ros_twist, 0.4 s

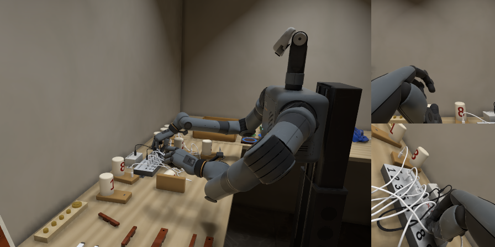R 617 -328 51, 16 -3 -99, 92 37 14, 0, tips 15 43 122, 24 49 124, 6 57 125, -14 43 56. L 499 86 184, 63 -62 -46, -70 -20 -69, 12, tips 17 -26 108, 26 -67 109, 6 -44 75, -13 -40 66. Base. Camera 356 1090 607, 8 -96 -26, -100 -9 3

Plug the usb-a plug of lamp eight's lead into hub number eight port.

right_twist: {linear: {x: 0.001, y: 0.001, z: 0.037}, angular: {x: 0.00, y: 0.00, z: 0.00}}
right_gripper: {position: 0.005}
right_thumb: {thumb_x: -0.017, thumb_y: -0.130, thumb_z: 0.070}
right_index: {index_x: 0.007, index_y: 0.090, index_z: 0.036}
right_middle: {middle_x: 0.000, middle_y: 0.074, middle_z: 0.034}
right_ring: {ring_x: 0.000, ring_y: -0.001, ring_z: 0.019}
left_twist: {linear: {x: 0.000, y: 0.000, z: 0.000}, angular: {x: 0.00, y: 0.00, z: 0.00}}
left_gripper: {position: 0.013}
left_thumb: {thumb_x: 0.000, thumb_y: 0.000, thumb_z: 0.000}
left_index: {index_x: 0.000, index_y: 0.000, index_z: 0.000}
left_middle: {middle_x: 0.000, middle_y: 0.000, middle_z: 0.000}
left_ring: {ring_x: 0.000, ring_y: 0.000, ring_z: 0.000}
cmd_vel: {linear: {x: 0.000, y: 0.000}, angular: {z: 0.002}}
